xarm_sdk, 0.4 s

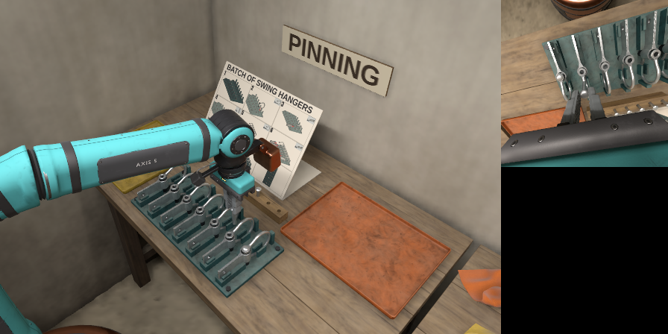R 606 -17 167, 1 0 -100, -15 99 0, 16. Base. Camera 258 -609 900, 42 62 -66, 83 -56 0
arm.set_servo_cartesian([606.2, -17.3, 166.9, -179.9, 0.3, -171.1])
arm.set_gripper_position(127)
base.move(0.0, 0.0, 0.0)

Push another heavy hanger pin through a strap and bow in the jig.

arm.set_servo_cartesian([588.9, -24.2, 148.9, -179.9, -0.4, -170.2])
arm.set_gripper_position(3)
